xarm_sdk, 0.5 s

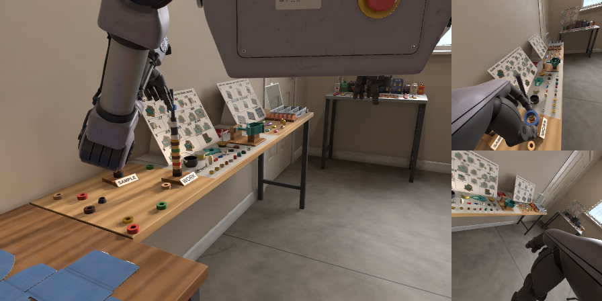R 465 -290 305, 0 0 -100, 100 0 0, 96, tips 15 -12 123, 26 105 124, 5 106 125, -16 106 122, -40 102 103. L 514 297 288, 3 -37 -93, -98 -18 4, 14, tips 15 -26 124, 22 -65 125, 5 -45 63, -12 -43 56, -28 -40 51. Base. Camera -470 116 445, 95 1 -30, 0 -100 -2
right.set_servo_cartesian([464.6, -289.6, 304.6, 180.0, 0.0, 90.0])
right.set_gripper_position(850)
right.move_thumb(15.0, -12.0, 123.1)
right.move_index(25.9, 105.4, 124.4)
right.move_middle(5.0, 106.3, 125.3)
right.move_ring(-16.1, 106.2, 121.7)
right.move_little(-39.7, 102.0, 103.2)
left.set_servo_cartesian([513.6, 297.0, 287.7, 177.5, -21.9, -78.5])
left.set_gripper_position(126)
left.move_thumb(14.6, -25.8, 124.4)
left.move_index(22.1, -65.0, 125.5)
left.move_middle(5.0, -45.0, 62.7)
left.move_ring(-11.8, -43.0, 56.2)
left.move_little(-27.7, -40.0, 51.0)
base.move(0.0, 0.0, 0.0)

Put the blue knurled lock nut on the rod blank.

right.set_servo_cartesian([464.6, -289.9, 304.8, 180.0, 0.0, 90.1])
left.set_servo_cartesian([584.3, 306.5, 347.8, 177.4, -22.0, -78.6])
left.set_gripper_position(0)
left.move_thumb(16.6, -31.2, 123.4)
left.move_index(21.1, -59.5, 123.6)
left.move_middle(5.0, -43.7, 66.7)
left.move_ring(-11.8, -42.0, 58.2)
left.move_little(-27.7, -39.0, 53.0)
base.move(0.2, 0.0, 0.0)
